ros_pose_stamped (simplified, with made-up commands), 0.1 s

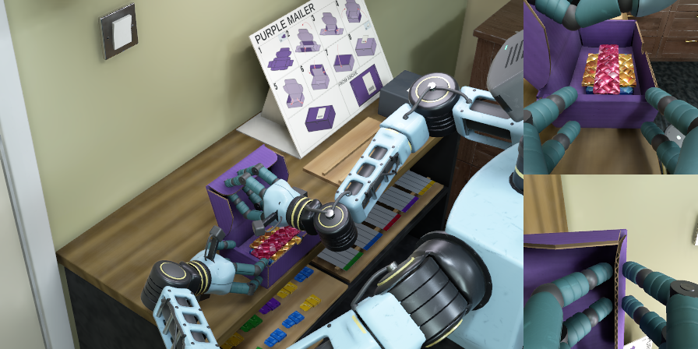R 565 73 949, 99 8 -9, 9 0 100, 7, tips 18 -6 129, 19 17 131, -19 18 131, -19 -6 128. L 487 140 851, 9 -90 -43, -100 -10 0, 60, tips 19 38 131, 19 -38 131, -19 -38 131, -19 38 131. Base. Camera -275 907 1879, 54 -58 -61, -73 -69 1
right_pose: {position: {x: 0.5647, y: 0.0725, z: 0.9487}, orientation: {x: 0.502, y: 0.543, z: 0.497, w: 0.454}}
right_gripper: {position: 0.0071}
right_thumb: {thumb_x: 0.0185, thumb_y: -0.0059, thumb_z: 0.1288}
right_index: {index_x: 0.0186, index_y: 0.0174, index_z: 0.1310}
right_middle: {middle_x: -0.0186, middle_y: 0.0176, middle_z: 0.1311}
right_ring: {ring_x: -0.0186, ring_y: -0.0061, ring_z: 0.1277}
left_pose: {position: {x: 0.4872, y: 0.1400, z: 0.8510}, orientation: {x: 0.625, y: -0.568, z: 0.397, w: 0.359}}
left_gripper: {position: 0.0599}
left_thumb: {thumb_x: 0.0186, thumb_y: 0.0384, thumb_z: 0.1310}
left_index: {index_x: 0.0186, index_y: -0.0377, index_z: 0.1314}
left_middle: {middle_x: -0.0186, middle_y: -0.0379, middle_z: 0.1312}
left_ring: {ring_x: -0.0186, ring_y: 0.0380, ring_z: 0.1310}
base: {forward: 0.0000, left: 0.0000, turn_left: 0.000}

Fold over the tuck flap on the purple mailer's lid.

right_pose: {position: {x: 0.5428, y: 0.0711, z: 0.9590}, orientation: {x: 0.524, y: 0.570, z: 0.465, w: 0.429}}
right_gripper: {position: 0.0124}
right_thumb: {thumb_x: 0.0184, thumb_y: -0.0149, thumb_z: 0.1298}
right_index: {index_x: 0.0186, index_y: 0.0194, index_z: 0.1300}
right_middle: {middle_x: -0.0186, middle_y: 0.0196, middle_z: 0.1301}
right_ring: {ring_x: -0.0186, ring_y: -0.0131, ring_z: 0.1287}
left_pose: {position: {x: 0.4855, y: 0.1399, z: 0.8413}, orientation: {x: 0.627, y: -0.574, z: 0.388, w: 0.356}}
left_gripper: {position: 0.0660}
left_thumb: {thumb_x: 0.0165, thumb_y: 0.0434, thumb_z: 0.1311}
left_index: {index_x: 0.0186, index_y: -0.0383, index_z: 0.1312}
left_ring: {ring_x: -0.0186, ring_y: 0.0387, ring_z: 0.1310}
